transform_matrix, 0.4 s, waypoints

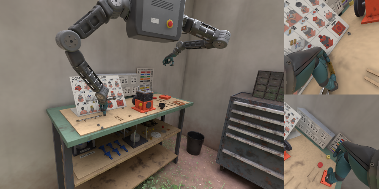R 299 -378 382, 0 1 -100, 91 42 0, 25, tips 16 19 106, 16 75 107, 6 43 74, -10 40 66. L 167 267 6, 0 0 -100, -97 25 0, 30, tips 16 -16 107, 16 -78 108, 6 -43 74, -10 -40 66. Base. Camera -834 490 425, 86 -45 -24, -45 -89 6
right matrix: -0.419 0.908 0.002 0.299 0.908 0.419 0.007 -0.378 0.006 0.005 -1.000 0.382; gripper: 0.025; thumb: 0.016 0.019 0.106; index: 0.016 0.075 0.107; middle: 0.006 0.043 0.074; ring: -0.010 0.040 0.066
left matrix: -0.250 -0.968 -0.001 0.167 -0.968 0.250 -0.002 0.267 0.002 0.001 -1.000 0.006; gripper: 0.030; thumb: 0.016 -0.016 0.107; index: 0.016 -0.078 0.108; middle: 0.006 -0.043 0.074; ring: -0.010 -0.040 0.066
base: 0.000 0.000 0.000

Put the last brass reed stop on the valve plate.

right matrix: -0.419 0.908 0.002 0.299 0.908 0.419 0.007 -0.377 0.005 0.005 -1.000 0.383
left matrix: -0.250 -0.968 -0.001 0.167 -0.968 0.250 -0.001 0.268 0.001 0.001 -1.000 0.004; gripper: 0.023; thumb: 0.016 -0.022 0.105; index: 0.016 -0.073 0.106; middle: 0.006 -0.043 0.072; ring: -0.010 -0.040 0.065
